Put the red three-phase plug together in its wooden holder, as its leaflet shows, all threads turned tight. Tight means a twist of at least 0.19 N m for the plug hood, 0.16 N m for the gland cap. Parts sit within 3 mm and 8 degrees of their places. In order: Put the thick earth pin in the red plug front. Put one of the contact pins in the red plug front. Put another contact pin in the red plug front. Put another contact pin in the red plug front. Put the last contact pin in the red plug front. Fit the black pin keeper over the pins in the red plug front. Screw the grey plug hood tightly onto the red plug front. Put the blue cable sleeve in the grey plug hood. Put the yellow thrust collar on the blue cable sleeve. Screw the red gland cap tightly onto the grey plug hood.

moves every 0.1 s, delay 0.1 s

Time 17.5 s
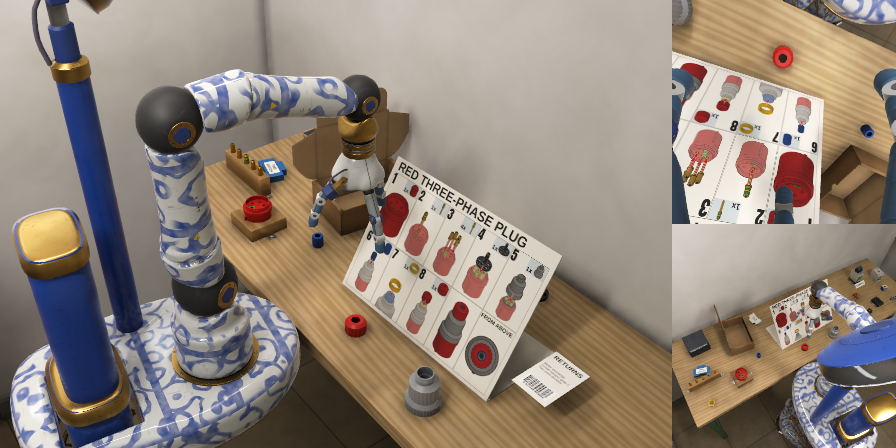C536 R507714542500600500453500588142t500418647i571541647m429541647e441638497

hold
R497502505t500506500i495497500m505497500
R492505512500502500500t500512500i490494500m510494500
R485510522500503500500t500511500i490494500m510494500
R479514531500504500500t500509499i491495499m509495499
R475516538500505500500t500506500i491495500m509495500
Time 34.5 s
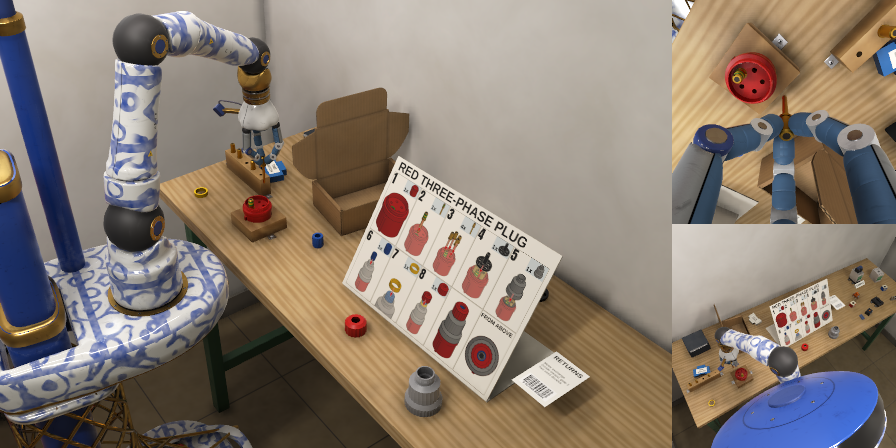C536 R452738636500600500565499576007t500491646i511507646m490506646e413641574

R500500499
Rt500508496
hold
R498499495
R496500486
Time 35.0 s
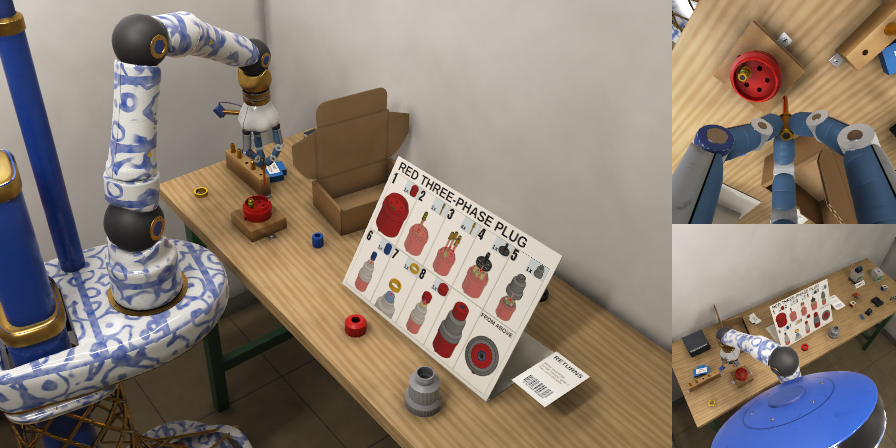C536 R452738635500600500565500576007t500490647i511507646m490506646e413641573

R494500478
R493500472
R494506476i490493494m510494494
R496515486
R499518495
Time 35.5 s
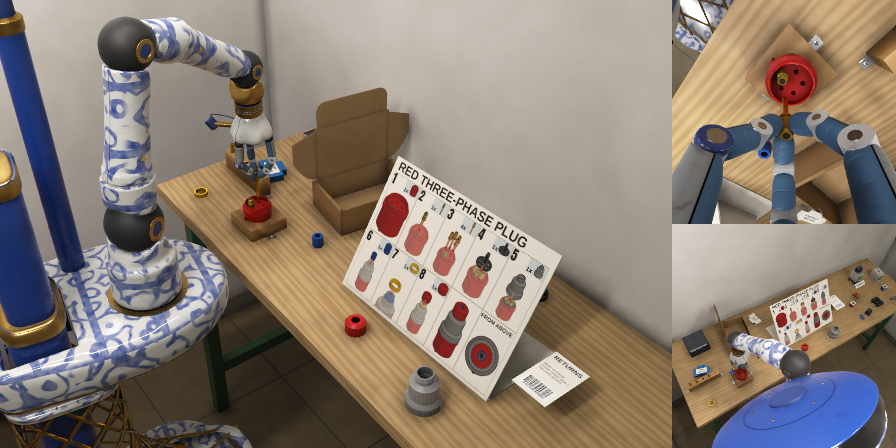C536 R449740623501600500565499576007t500490647i511506646m490506646e409639564

R500515498
R500512499
R500510500
R500507500
hold
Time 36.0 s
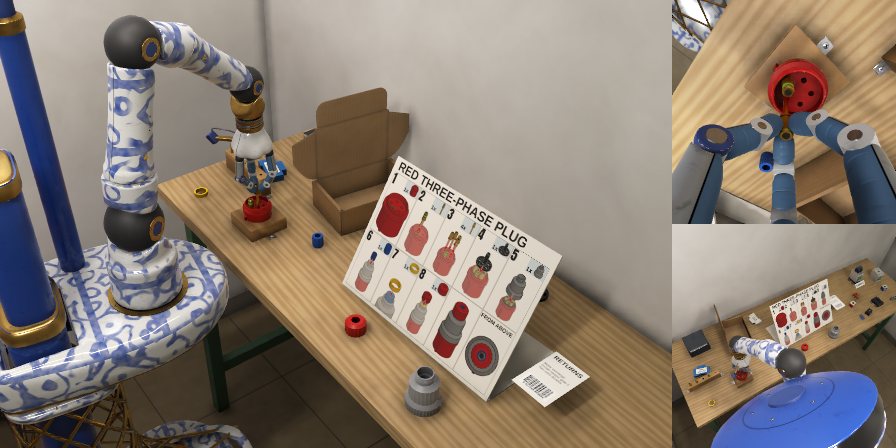C536 R449748622500600500565500576007t500490647i511506646m490506646e411639568

hold
hold
R500507500
R500515500
R500519500
R500518500
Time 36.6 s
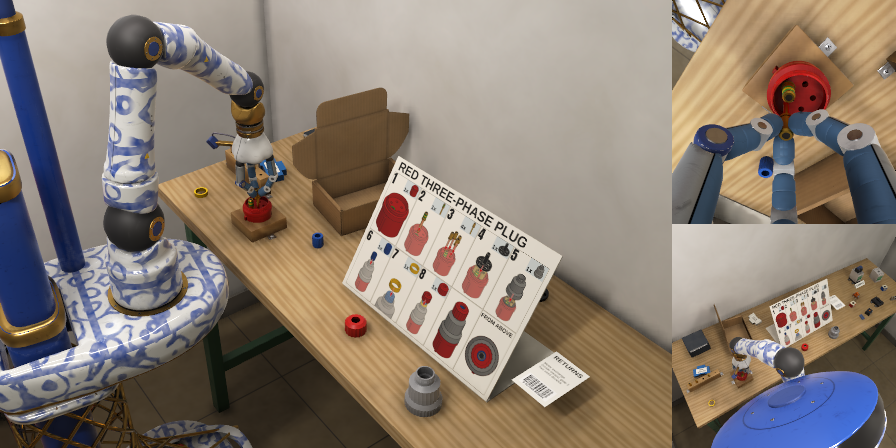C536 R449752622500600500565500576007t500490647i511506646m490506646e412640570

R500515499
R500511499
R500505500
R500501500
hold
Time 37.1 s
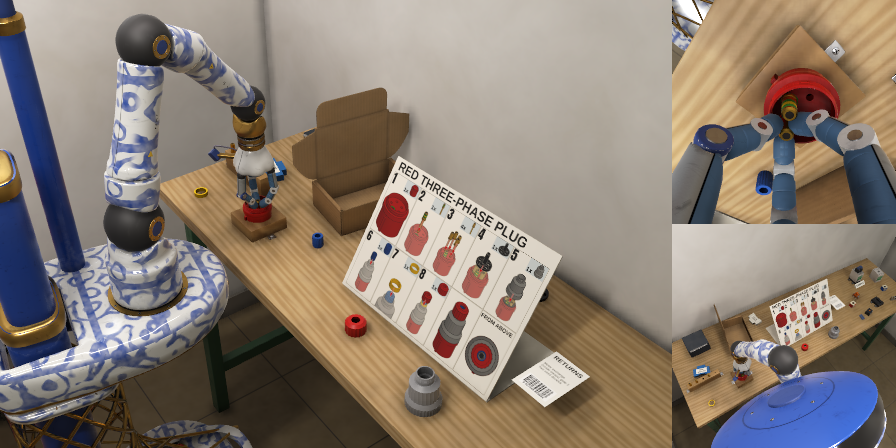C536 R449759622500600500565500576007t500490647i511507646m490506646e414641574

Rt500509496i489493494
Rt500507496i491494495m508495495
Rt500502499i497498499m503498499
R500501500500501500500t500499500i501500500m499500500
Rt500499500i501501500m499501500
R499500500t500498500i502501500m498501500
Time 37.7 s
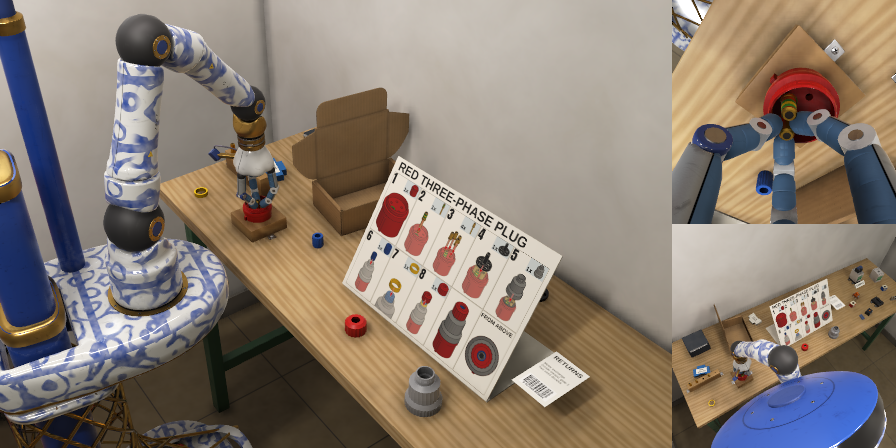C536 R449759622500600500566500575009t500490647i512507647m489506647e414641574

R499491500t500497500m498501500
R500481501500498500500t500492500i505502499m495503500
R499475509500492500500i505502500m495503500
R497476519500485500500i503501500m497502500
R496486532500476500500t500498500
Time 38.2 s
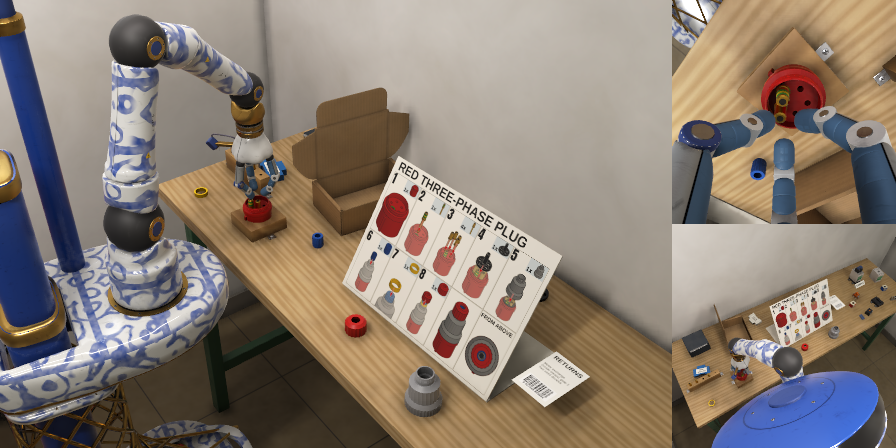C536 R449750625501600500559500581021t500482646i517510646m484509646e412640571

R495497541500468500500i499500500e504508526
R494502547500463500500
R493501548500462500500
R493501547500463500500
R493502547501463500500
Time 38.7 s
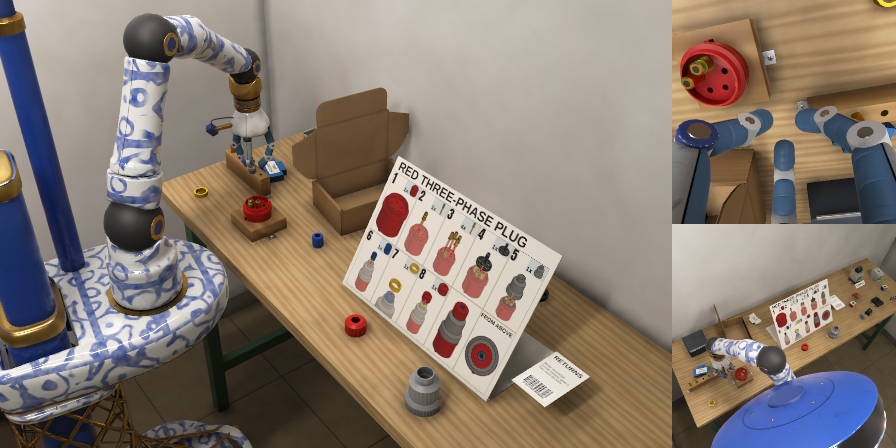C536 R445748649501600499499501600022t500481646i516510646m484510647e415645583

R494503545501465500500
R495506539500469500500
R497516526501479500500
R498525512501490500500
R499523503
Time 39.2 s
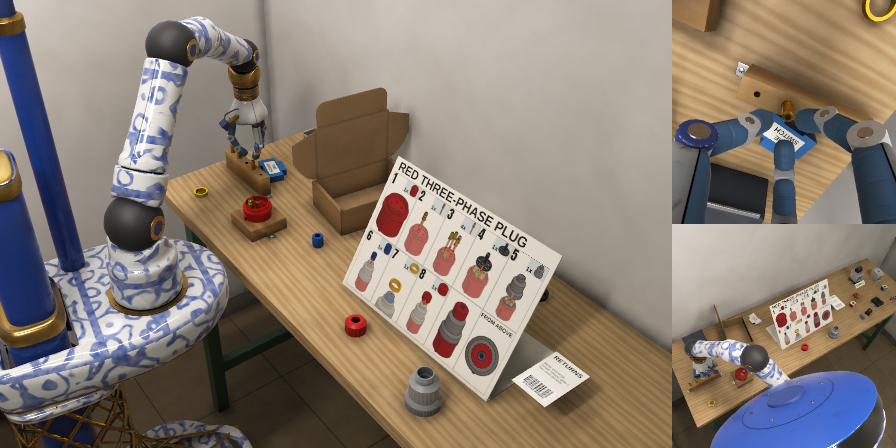C536 R442754668500600499448501585022t500481646i516510646m484510647e420654598

R500517500
R500509499501500500500
hold
hold
hold
hold
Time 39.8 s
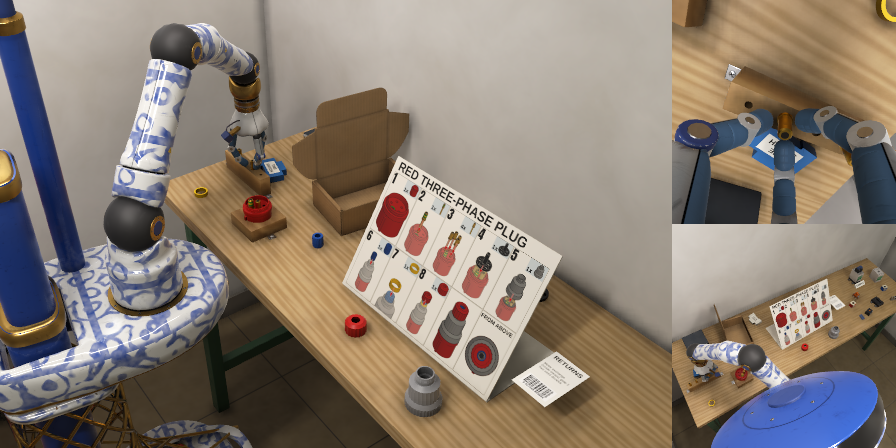C536 R441760669500600500446500584022t500481646i516510646m484510647e421657601

Rt500505500i496497500m504497500
hold
Ri496497500m504497500
Rt500505500i496498500m505497500
Rt500505500i496498500
Ri495498500m505498500
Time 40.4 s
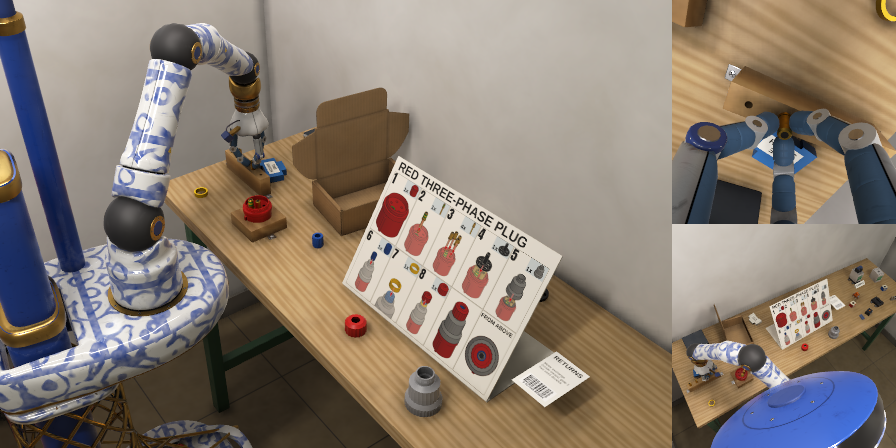C536 R441760669500600500446500584010t500487647i512507647m489506647e421657601

Rt500502499i496498498m504498498
Rt500506496i491495494m509495494
Rt500510494i486492491m514492491
Ri486492491m514492491
R500494500
R500483500
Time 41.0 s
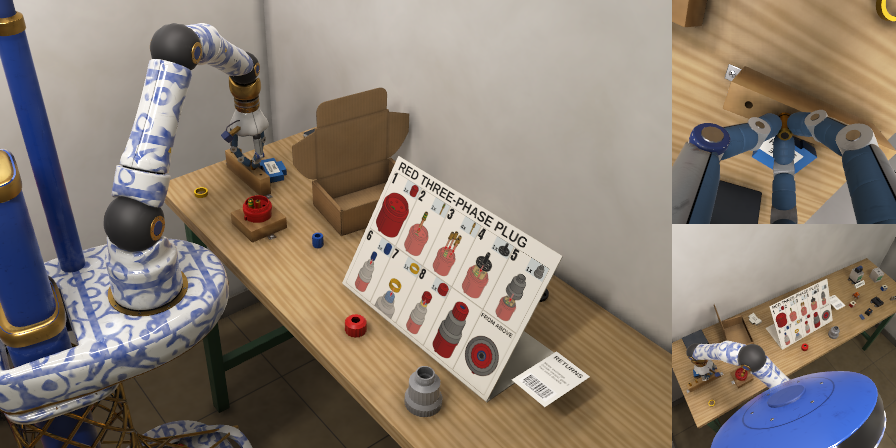C536 R441760669500600500446500584007t500489646i510506646m490506646e421657601

R500470500i487493492
R500460500
R501460492
R504467477
R506478463
